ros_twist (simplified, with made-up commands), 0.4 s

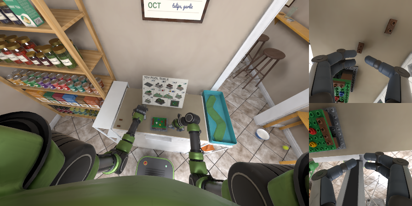R 402 -128 109, 0 0 -100, 0 -100 0, 15, tips 0 -17 129, 12 16 131, -12 16 131. L 517 160 53, -1 -1 -100, 99 12 -1, 17, tips 0 18 130, 12 -16 130, -12 -17 131. Base. Camera 101 9 947, 54 7 -84, 13 -99 0

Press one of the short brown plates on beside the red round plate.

right_twist: {linear: {x: 0.001, y: 0.000, z: 0.000}, angular: {x: 0.00, y: 0.00, z: 0.00}}
right_gripper: {position: 0.016}
right_thumb: {thumb_x: 0.000, thumb_y: 0.000, thumb_z: 0.000}
right_index: {index_x: 0.000, index_y: 0.000, index_z: 0.000}
right_middle: {middle_x: 0.000, middle_y: 0.000, middle_z: 0.000}
left_twist: {linear: {x: -0.005, y: 0.003, z: -0.025}, angular: {x: 0.00, y: -0.01, z: -0.09}}
left_gripper: {position: 0.017}
left_thumb: {thumb_x: 0.000, thumb_y: 0.000, thumb_z: 0.000}
left_index: {index_x: 0.000, index_y: 0.000, index_z: 0.000}
left_middle: {middle_x: 0.000, middle_y: 0.000, middle_z: 0.000}
cmd_vel: {linear: {x: 0.000, y: 0.000}, angular: {z: 0.000}}
